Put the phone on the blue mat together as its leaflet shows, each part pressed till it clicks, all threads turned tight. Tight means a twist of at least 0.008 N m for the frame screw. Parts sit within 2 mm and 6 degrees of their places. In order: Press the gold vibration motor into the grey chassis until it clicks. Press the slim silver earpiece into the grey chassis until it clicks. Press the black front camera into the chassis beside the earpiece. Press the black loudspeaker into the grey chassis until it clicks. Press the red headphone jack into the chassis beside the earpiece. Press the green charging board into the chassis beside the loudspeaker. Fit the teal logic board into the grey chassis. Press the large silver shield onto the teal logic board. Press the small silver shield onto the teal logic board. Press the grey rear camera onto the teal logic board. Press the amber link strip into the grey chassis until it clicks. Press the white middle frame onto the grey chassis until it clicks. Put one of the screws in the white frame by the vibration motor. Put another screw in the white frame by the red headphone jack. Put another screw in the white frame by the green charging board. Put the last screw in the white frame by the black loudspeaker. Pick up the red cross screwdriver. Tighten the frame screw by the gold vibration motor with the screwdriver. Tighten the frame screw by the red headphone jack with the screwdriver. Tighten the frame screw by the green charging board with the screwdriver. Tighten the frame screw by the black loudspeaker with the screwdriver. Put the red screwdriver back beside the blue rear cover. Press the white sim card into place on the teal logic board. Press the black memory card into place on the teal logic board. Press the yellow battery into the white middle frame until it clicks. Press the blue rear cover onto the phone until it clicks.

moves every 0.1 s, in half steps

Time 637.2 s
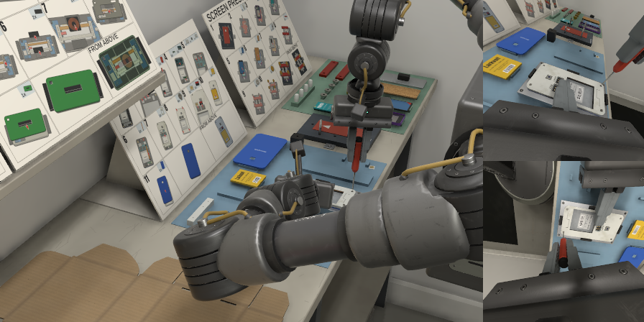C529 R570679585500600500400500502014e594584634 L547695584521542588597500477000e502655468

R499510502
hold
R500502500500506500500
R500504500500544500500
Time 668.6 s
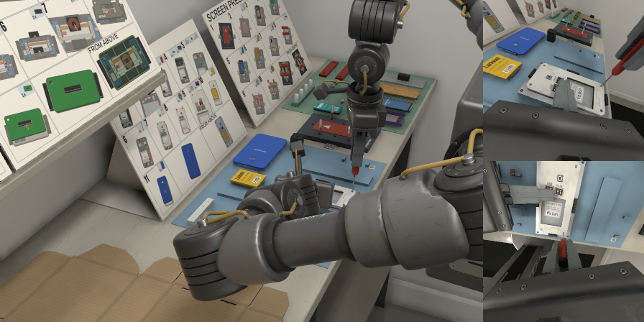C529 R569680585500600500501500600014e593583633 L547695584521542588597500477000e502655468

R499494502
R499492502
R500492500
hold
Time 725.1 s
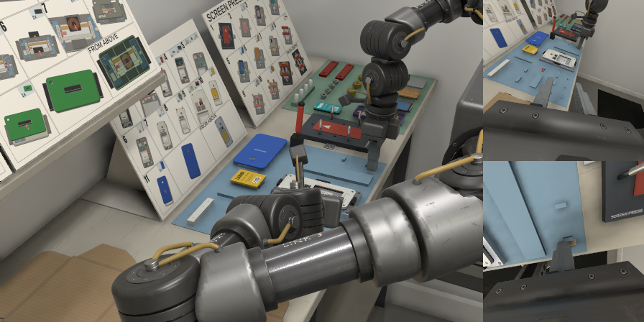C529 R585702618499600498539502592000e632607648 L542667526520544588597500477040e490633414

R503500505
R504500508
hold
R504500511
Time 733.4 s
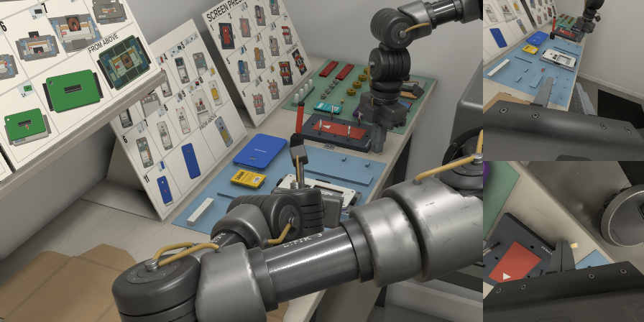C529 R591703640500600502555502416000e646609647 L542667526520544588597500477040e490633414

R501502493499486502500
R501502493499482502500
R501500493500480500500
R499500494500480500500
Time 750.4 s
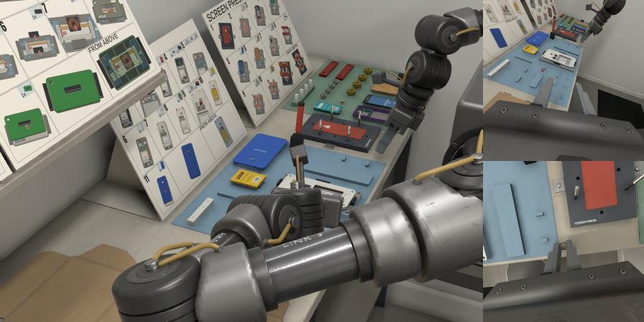C529 R589696629467594510530500595012e667613643 L542667526520544588597500477040e490633414

R443494443500448500500
R443496443500446500500
R443496443500446500500e425486516
R443496443500446500500e422482513
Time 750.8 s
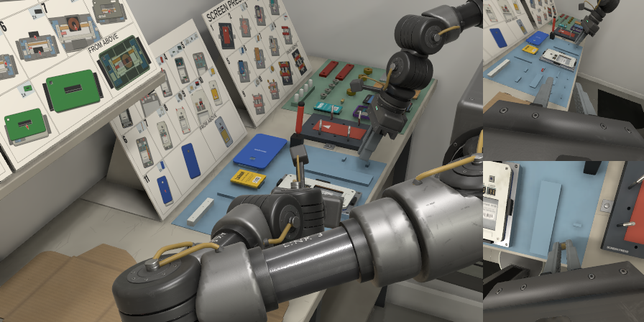C529 R578695617466594498493500600012e652610647 L542667526520544588597501477040e490633414

R443494443500448500500e417484510
R443494443499448502500e415488505
R445496444499448502500e416488501
R443496443499448502500
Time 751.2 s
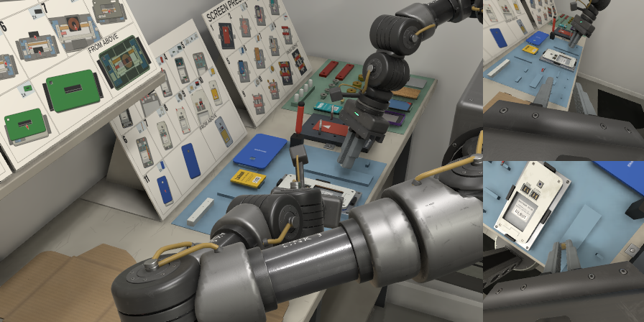C529 R566694605469594485457500590012e635607648 L542667526520544588597501477040e490633414

R443496443500448500500
R443496443500448500500
R443496443500448500500
R445496444500448500500
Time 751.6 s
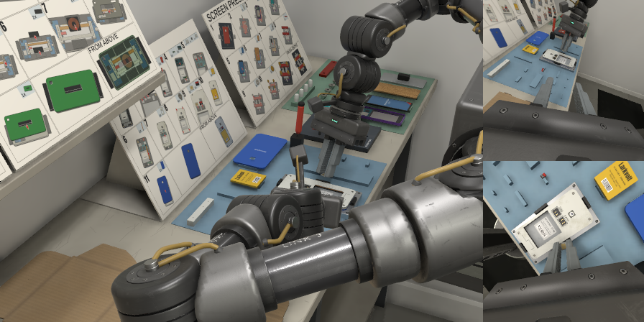C529 R554694593477594475427500568012e616605646 L542667526520544588597500477040e490633414

R446496446500450500500
R453498451500454500500
R467506465499468502500
R483514483499484502500
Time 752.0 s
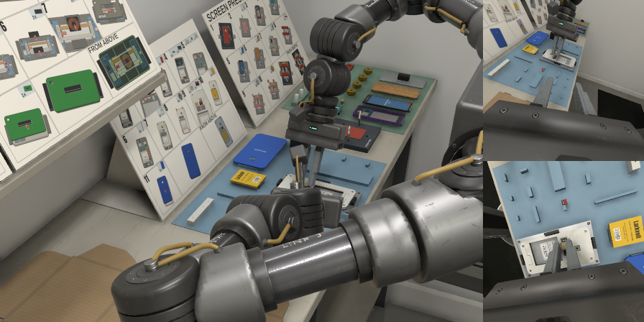C529 R544694584486594469409500542012e599604641 L542667526520544588597500477040e490633414

R497512495
R500506500
R500500500500500500500
R500500500
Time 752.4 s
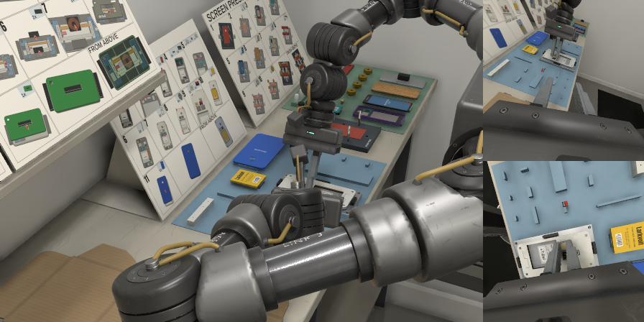C529 R544695583486594468408500540012e598606640 L542667527520544588597501477040e490633414

hold
hold
hold
hold
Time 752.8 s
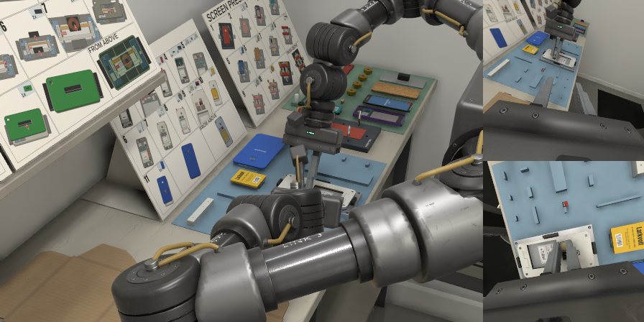C529 R544695583486594468408500540012e598606640 L542667526520544588597500477040e490633414

R500502500e495494496
R500504500
R500504500
R501504498
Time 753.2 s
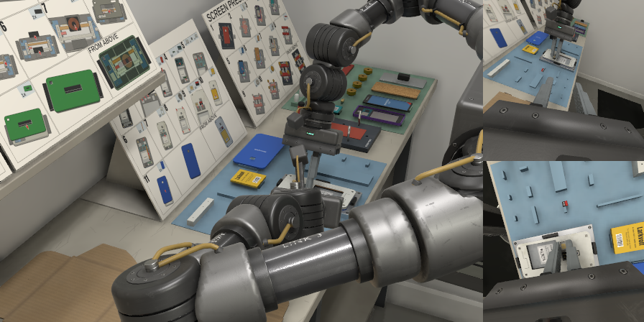C529 R544696583486594468408500540012e598605640 L542667526520544588597500477040e490633414

hold
R500500500500500500503
R500500500
hold
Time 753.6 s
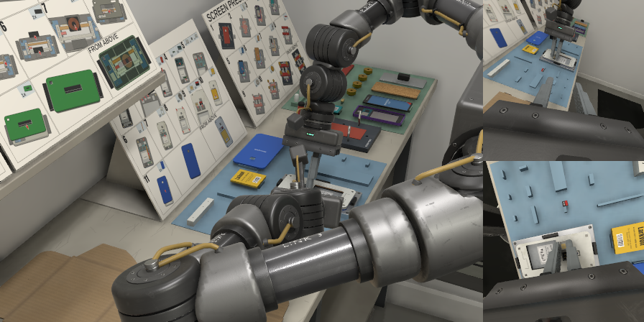C529 R544696583486594468408500540015e597605640 L542667526520544588597500477040e490633414

hold
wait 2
R500496500
R501494498501500498500
R507496488508502496500
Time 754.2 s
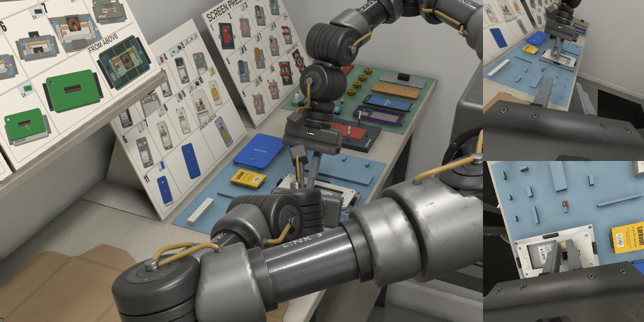C529 R544696583487594469408500540015e597605640 L542667526520544588597500477040e490633414

R513500477516504493500
R510500482
R504500493
R501504498
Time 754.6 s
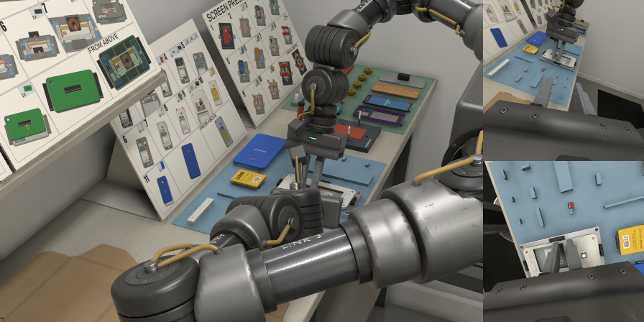C529 R546696580489596476409500542015e592603637 L542667526520544588597500477040e490633414

R502508501
R502508501
R500508500
R500510500
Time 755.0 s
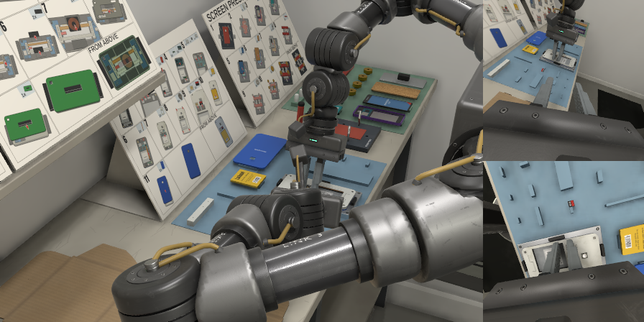C529 R546697580489596476409500542014e592604637 L542667526520544588597501477040e490633414

R500510500
R500510500 L499500502
R500510500501500498500
hold
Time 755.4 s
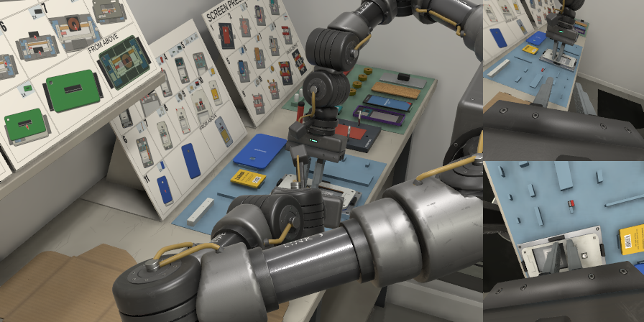C529 R546697580489597477409499542014e592604637 L542667526520544588597501477040e490633414

hold
hold
hold
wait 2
R500492500
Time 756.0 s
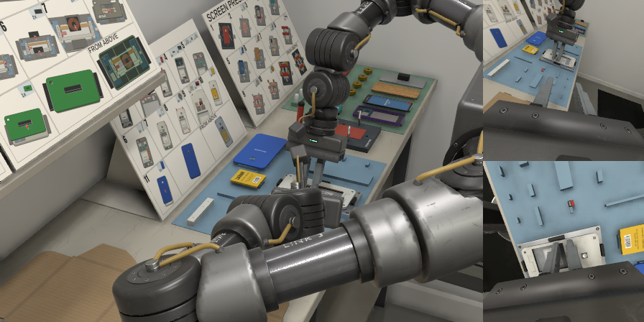C529 R546697580489597477409499542015e592604637 L542667526520544588597501477040e490633414

R494474495501500498500
R467468471514498493500
R442476445527498486500
R431496433534498484500
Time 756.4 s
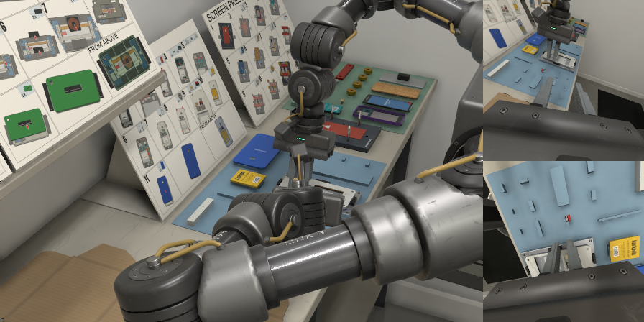C529 R538692573495599488409500541015e579598628 L542667527520544588597501477040e490633414

R437514441529498487500e377482379
R463528467519498492500e425502421
R486528491
R500518503
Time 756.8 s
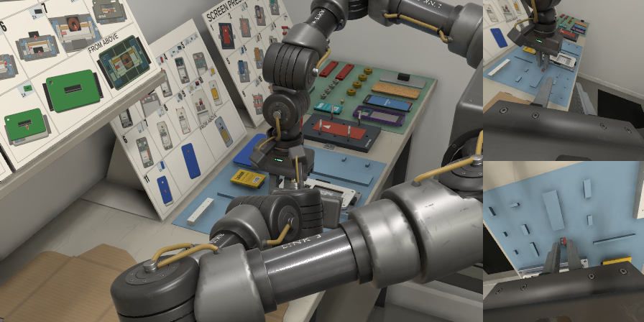C529 R532697567500600500408500540015e561598611 L542667526520544588597500477040e490633414

R502506501
hold
hold
hold
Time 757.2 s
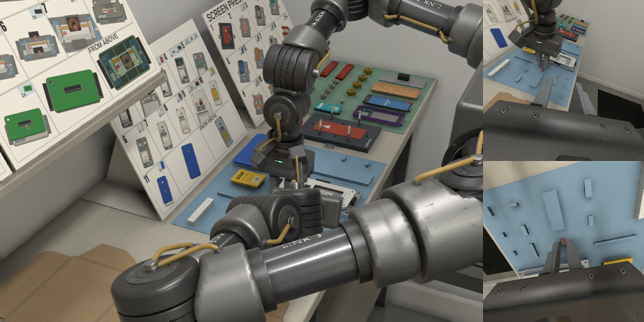C529 R531697567500600500408500540015e561598611 L542667526520544588597500477040e490633414

hold
hold
hold
R500502497512500495500
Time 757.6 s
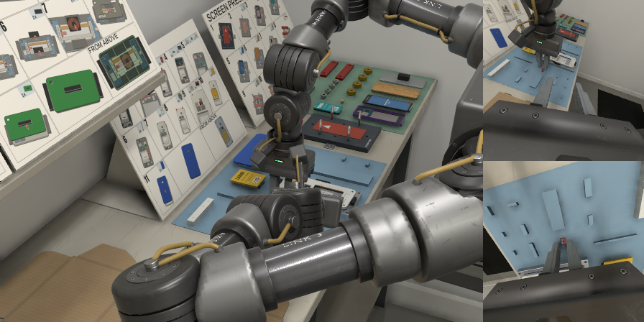C529 R532698567500600500408500540015e562598611 L542667526520544588597500477040e490633414

R498506496525500489500
R496510492533500485500
R497512495535500485500e443492396
R500512497523500491500e463490423
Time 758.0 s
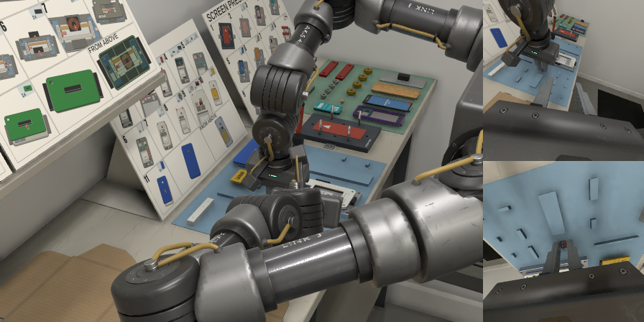C529 R531700566510597522408500540015e551597595 L542667526520544588597500477040e490633414

R500512503e483494460
R503510505
R502504504500500500500
hold
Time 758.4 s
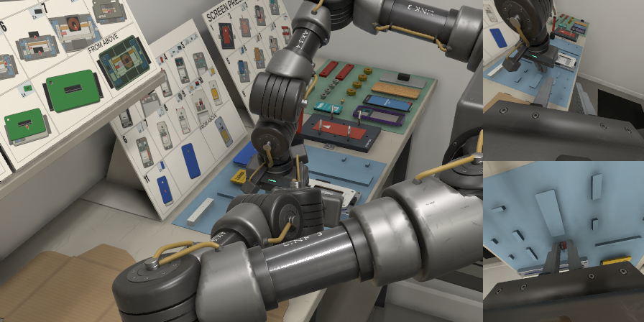C529 R531701566510597524408500540015e549597590 L542667527520544588597500477040e490633414

hold
hold
R500502500
hold
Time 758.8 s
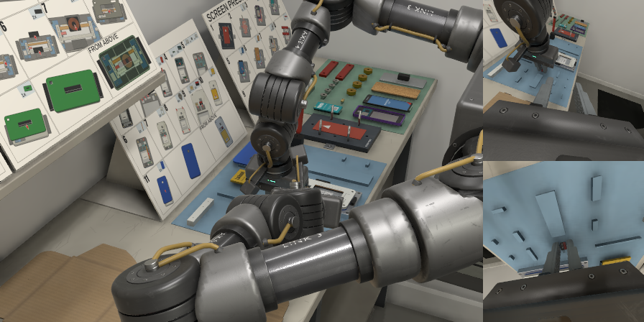C529 R531701566511597524408500540015e549597590 L542667526520544588597500477040e490633414

hold
hold
hold
R503498500500500500497
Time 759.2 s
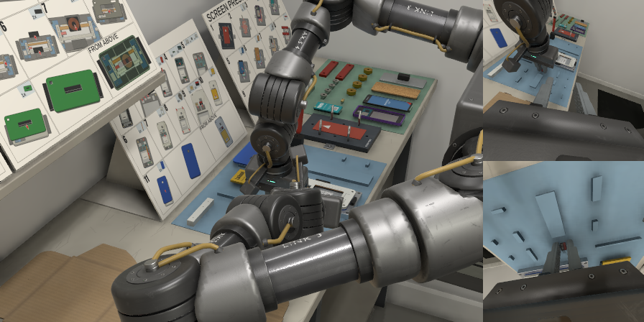C529 R531701566511597524408500540015e549597590 L542667526520544588597500477040e490633414

R503500500500500500496
R500500500
R500500500500500500497
hold
hold
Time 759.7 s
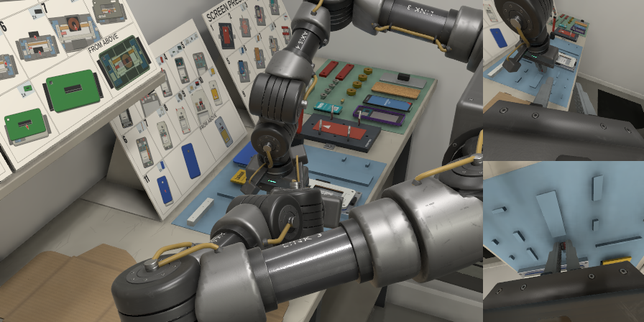C529 R531701566510597524408500540010e549597590 L542667526520544588597500477040e490633414

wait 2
R500480500
R502462501497500500500
R515454520484500507500
R533458545469500513500
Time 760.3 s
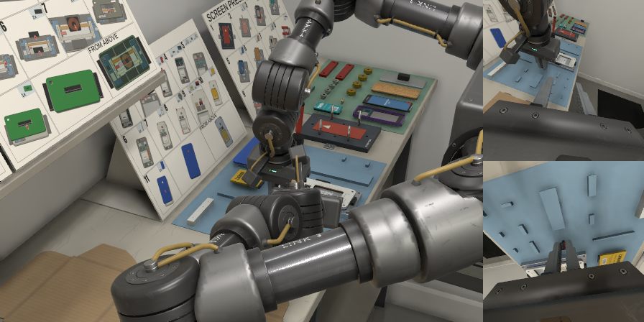C529 R532695567509598520408500540010e553592595 L542667526520544588597500477040e490633414

R547472572455502520500
R555490581447502524500
R553502577447502524500
R545506562455502520500e667544619
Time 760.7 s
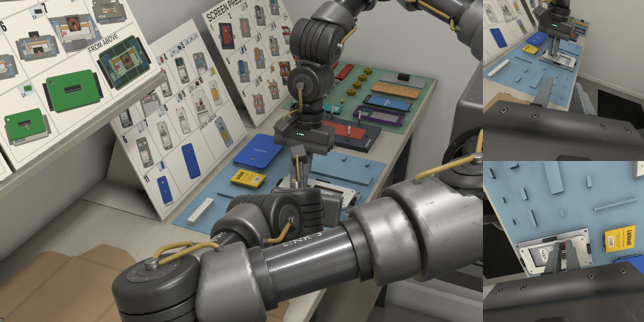C529 R542692582494599486409500541010e584594631 L542667527520544588597500477040e490633414

R528514538471500513500
R512520517488500505500
R502518504
hold
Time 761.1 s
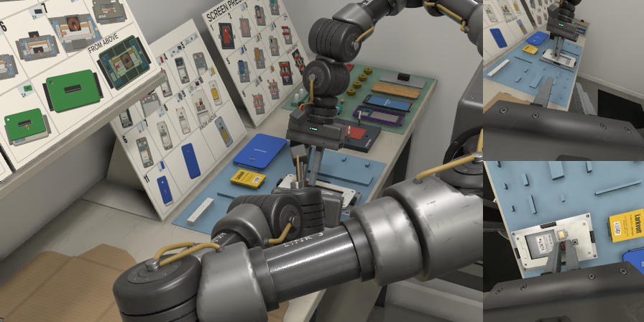C529 R546695588488596473409500541010e598600640 L542667526520544588597500477040e490633413

R500502500
hold
hold
hold
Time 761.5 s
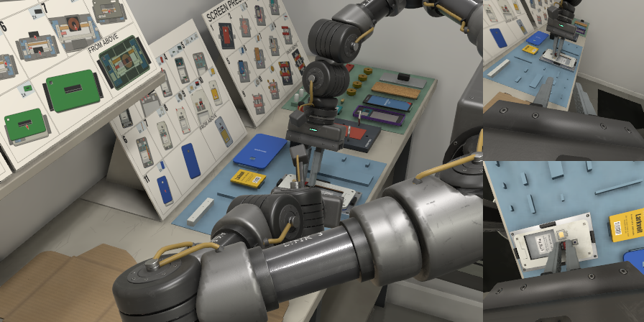C529 R546695588488596473409500541010e598600640 L542667526520544588597501477040e490633414

hold
R500502500
R501504498
R501504498
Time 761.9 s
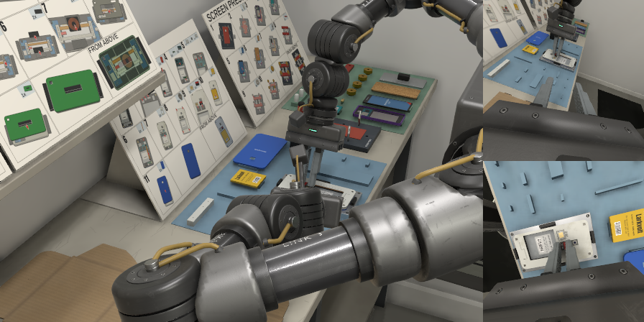C529 R546696588488596474409500541010e598600640 L542667526520544588597500477040e490633414

R500504500
hold
R502502501500500500503
hold
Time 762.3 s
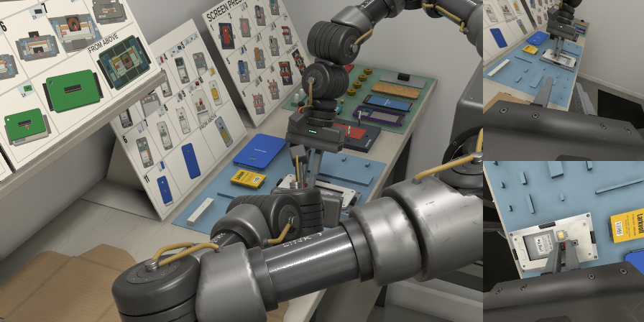C529 R546697588488596474409500541010e598601640 L542667526520544588597500477040e490633414

hold
hold
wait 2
R500496500
R500492497
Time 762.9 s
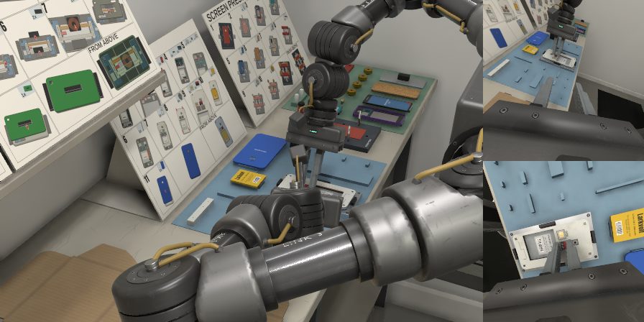C529 R546696588488596474409500541013e598601640 L542667526520544588597500477040e490633414

R506494487503500500500
R512498479505500497500
R510500482
hold
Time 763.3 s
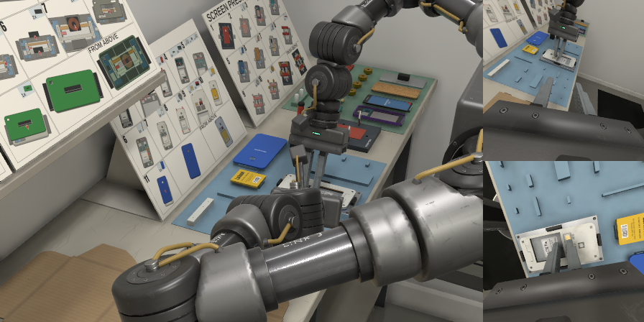C529 R548696584489596476409500541013e595600638 L542667526520544588597500477040e490633414

R501504498
R502508501
R502510501
R500508500
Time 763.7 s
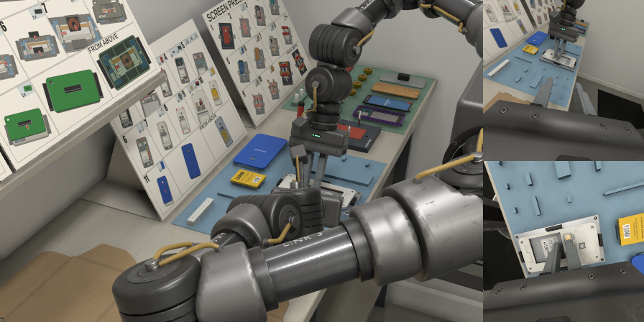C529 R548697585489596476409500541013e595601638 L542667526520544588597500477040e490633414

R500508500
R500510500
hold
R502510501
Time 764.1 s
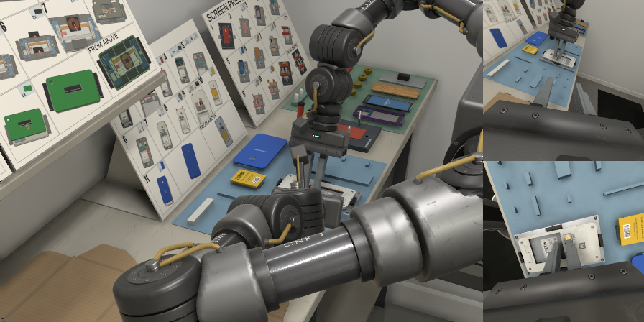C529 R548697585489596476409500541013e595601638 L542667526520544588597501477040e490633414

hold
hold
hold
R502494501
R497478503501506498507
